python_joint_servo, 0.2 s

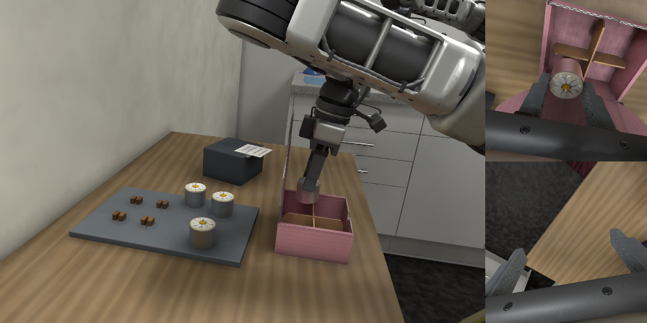R joints 114 34 -90 105 -67 98 -108, 389 -109 243, 0 0 -100, 0 100 0, 110. L joints 119 47 -119 134 -90 77 -58, 334 183 102, 13 11 -98, -63 78 0, 43. Torso joints 366. Base. Camera -68 733 374, 69 -64 -35, -66 -75 7
right.servo_j([1.998, 0.599, -1.578, 1.832, -1.167, 1.702, -1.883])
right.gripper.move(0.110)
left.servo_j([2.070, 0.823, -2.072, 2.346, -1.564, 1.347, -1.012])
left.gripper.move(0.043)
torso.move(0.366)
base.move(0.000, 0.000, 0.000)

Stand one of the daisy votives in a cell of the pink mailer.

right.servo_j([1.998, 0.600, -1.578, 1.832, -1.167, 1.702, -1.883])
left.servo_j([2.008, 0.826, -2.110, 2.323, -1.648, 1.314, -1.008])
left.gripper.move(0.041)
